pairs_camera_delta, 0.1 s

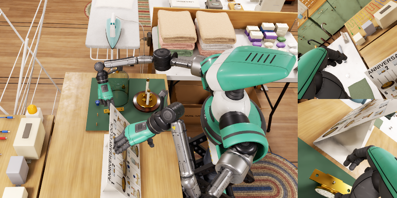R -203 29 1591, 9 65 75, 20 73 -66, 56, tips 15 11 124, 24 82 125, 7 82 125, -10 40 66, -22 39 60. L -48 157 1001, -8 67 73, 100 2 8, 96, tips 15 12 123, 21 -106 124, 4 -106 125, -13 -107 122, -28 -104 102. Base. Camera 1336, 7 -68 -73

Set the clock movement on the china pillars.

R: position x=+0 y=+1 z=+2 rotation rx=+0.1 ry=+0.0 rz=+0.1 thumb thumb_x=+0 thumb_y=+0 thumb_z=+0 index index_x=+0 index_y=+0 index_z=+0 middle middle_x=+0 middle_y=+0 middle_z=+0 ring ring_x=+0 ring_y=+0 ring_z=-1 little little_x=+0 little_y=+0 little_z=+0 | L: position x=+0 y=+0 z=+0 | base forward=+0 left=+0 turn_left=+0.0
